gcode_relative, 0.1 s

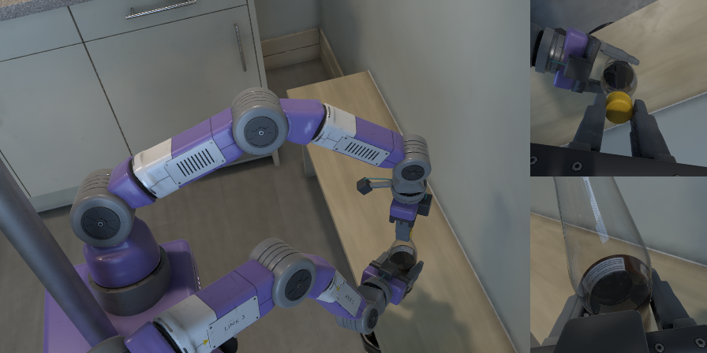R 608 141 93, 71 62 -34, 66 -75 1, 63. L 600 133 237, 0 0 -100, 57 82 0, 31. Camera 275 -579 1329, 5 66 -75, 97 -21 -12

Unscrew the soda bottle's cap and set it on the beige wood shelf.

T1 G91 G1 X-0.1 Y0.3 Z0.2 A0.0 B0.0 C0.0 S53.6
T2 G91 G1 X-0.1 Y0.0 Z0.0 A-0.1 B-0.5 C10.7 S0.3
